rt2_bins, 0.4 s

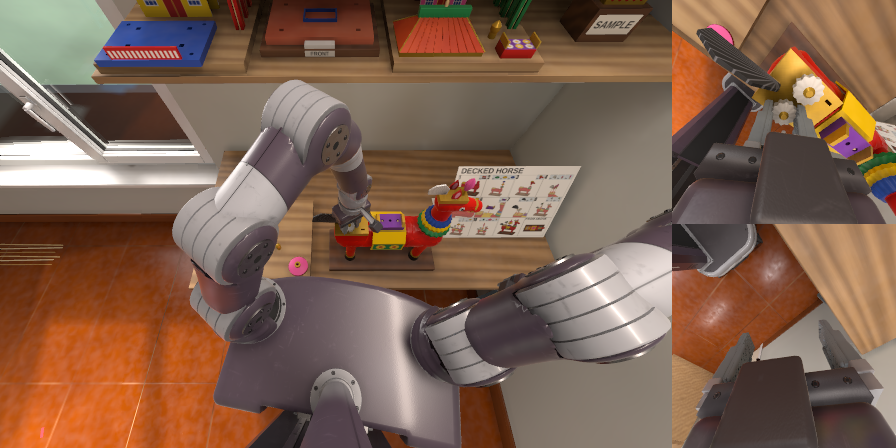R 217 -425 211, 2 -1 -100, 93 -36 2, 94. L 359 29 265, 2 1 -100, 65 -76 1, 32. Base. Camera 4 9 962, 45 8 -89, 17 -99 0

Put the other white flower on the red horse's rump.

0 128 128 128 128 128 128 0 128 128 128 128 128 128 139 128 128 128
